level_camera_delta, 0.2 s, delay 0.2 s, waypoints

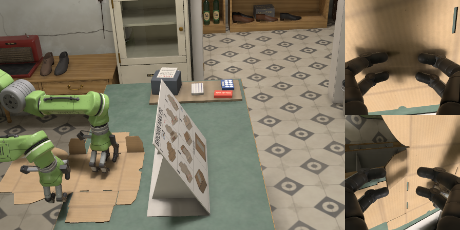R -416 902 1181, 2 90 43, 3 -43 90, 46, tips 19 -32 130, 18 30 131, -18 30 130, -18 -32 130. L -298 949 1350, 1 100 -1, 27 1 96, 45, tips 18 31 131, 18 -30 130, -18 -31 131, -18 31 130. Base. Camera 949, -3 49 87, 100 6 0

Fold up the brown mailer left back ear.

R500480530503500501496t499504500i500500500m500500500r500503500 L498514500499500501508t501504503i500497502m500497501r500502503 B500500500
